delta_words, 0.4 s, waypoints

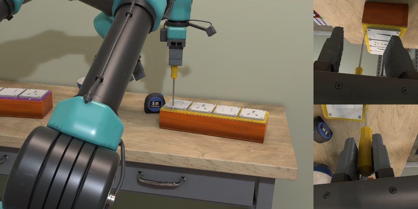R 66 286 1318, 0 100 0, -5 1 -100, 21. L -61 358 1385, 43 85 -31, 53 4 85, 57. Camera 506, 1 31 95, 100 -3 0

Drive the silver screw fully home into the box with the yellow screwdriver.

R away 3 cw 3 close 21 L right 0
